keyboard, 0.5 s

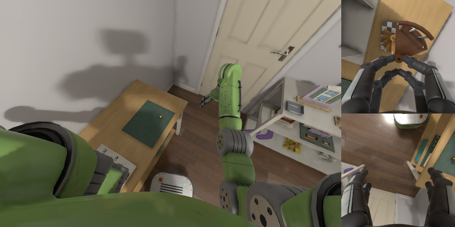R 266 593 429, 0 100 0, -99 0 17, 126, tips 18 -74 147, 18 74 147, -18 74 147, -18 -74 147. L -646 631 128, -3 100 -7, -99 -2 15, 12, tips 19 15 146, 18 -13 145, -18 -4 147, -18 5 146. Base. Camera 870, 0 85 53, 100 0 0

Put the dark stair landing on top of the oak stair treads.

L> d7 f3 s36 k1 q1 x11
